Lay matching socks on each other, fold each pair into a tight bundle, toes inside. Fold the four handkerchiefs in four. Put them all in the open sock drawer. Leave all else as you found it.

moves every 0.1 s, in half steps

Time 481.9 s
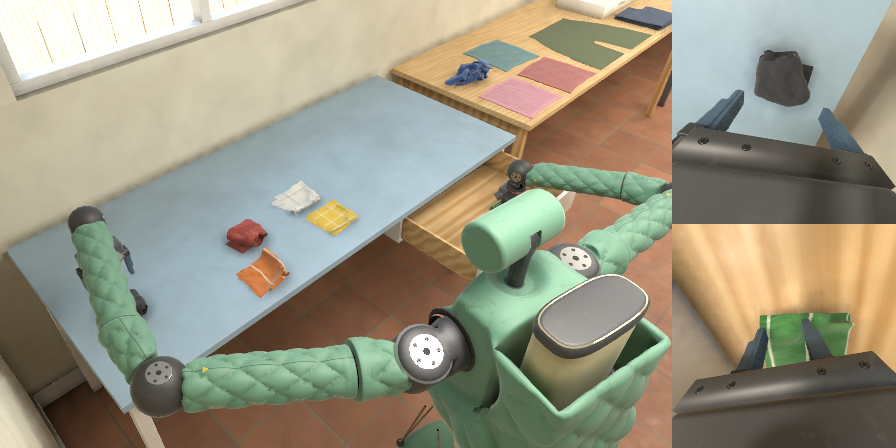C541 R660833650500600500430500572048e756749573 L343768503500600500428500431105e413730399

R502504499501500502503
R502504499
R502502499
R500500500500500500497
R500502500
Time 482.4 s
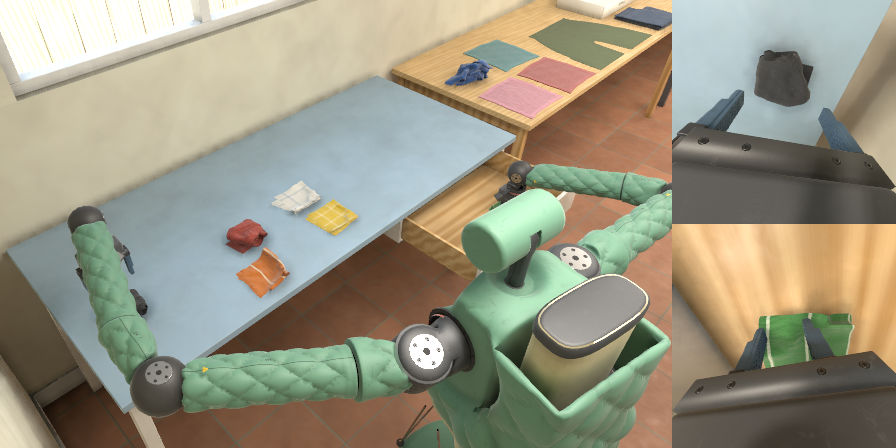C541 R660834650500600500430500572051e756749573 L343767503500600500428500431105e413730399

R500504500
R502504499
R502504499
hold
hold
R503490500500500500503
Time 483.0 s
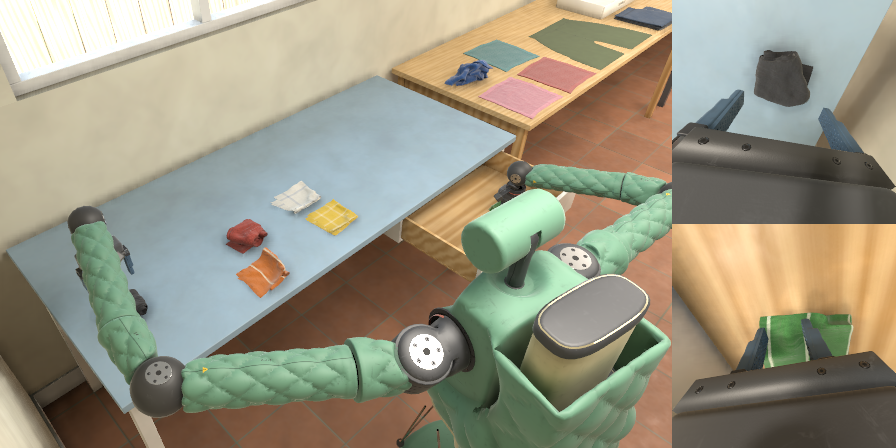C541 R660835650500600500430500572048e756749573 L343768503500600500428500431105e413730399

R504474502
R501452502
R498436501500498500495
R494428502500494500500
R493430503500492500493
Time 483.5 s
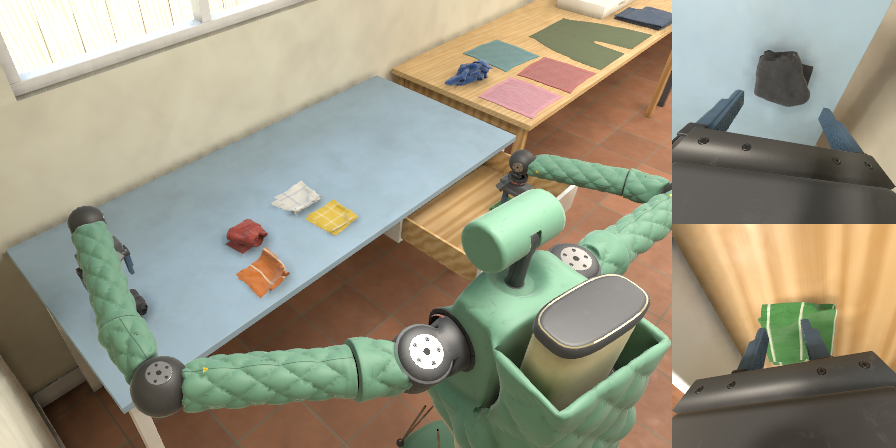C541 R659821651500600500428500570044e757749572 L343767503500600500428500430105e413730399

R487428506500492500500
R484430505500492500497
R484430505500492500500
R484432505500494500500
R485444504500496500500
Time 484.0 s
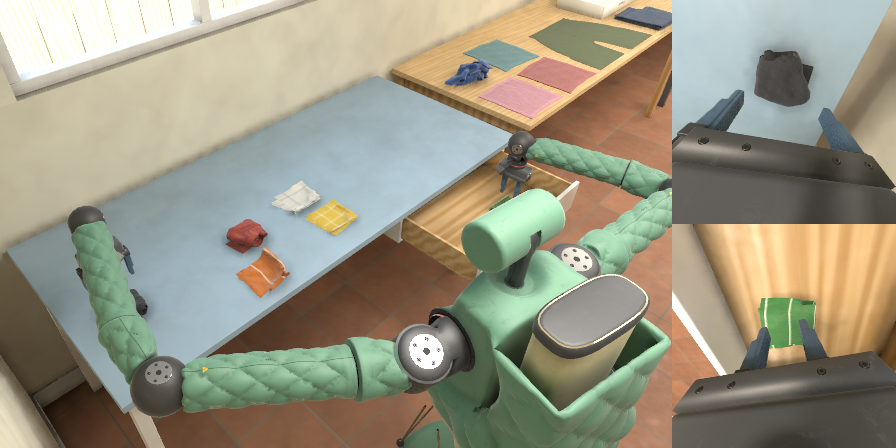C541 R655804652500600500424500565041e755747574 L343768503500600500428500431105e413730399

R490460503500496500500
R496478501
hold
hold
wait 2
R496480501500492500500
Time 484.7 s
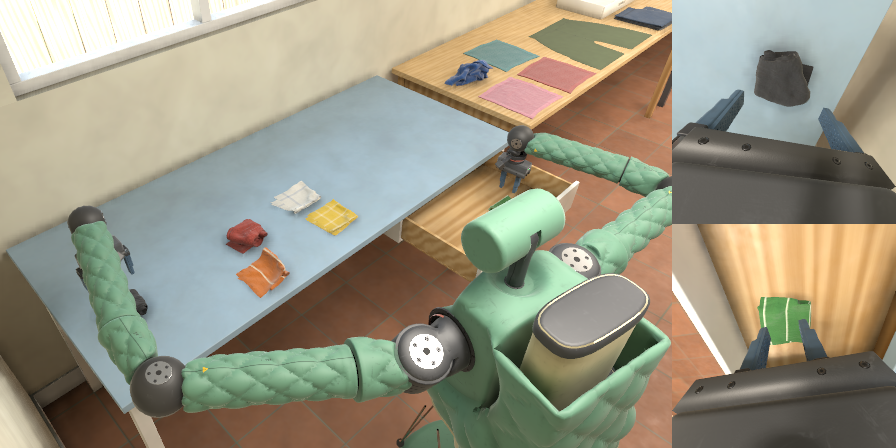C541 R654800653500600500423500564041e754746576 L343767503500600500428500431105e413730399

R486458501500484500500
R463436502500474500500
R439426501500466500500
R419430498500464500500e444470561
R408442497500466500500e435464566
